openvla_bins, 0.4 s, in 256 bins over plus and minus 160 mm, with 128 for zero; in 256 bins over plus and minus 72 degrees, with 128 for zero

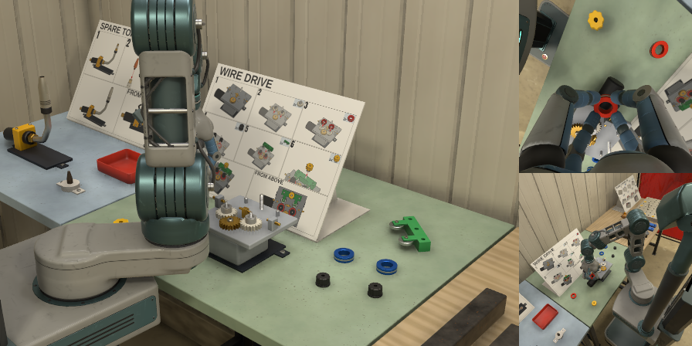R -141 16 1555, 1 91 42, 83 -24 50, 31, tips 0 -25 157, 25 0 157, 0 26 157, -25 0 157. Base. Camera 1631, -1 -91 -42

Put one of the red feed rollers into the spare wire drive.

176 137 100 128 109 119 27 128 128 128 128 128 128 128 128 128 128 128 128 128 128 128
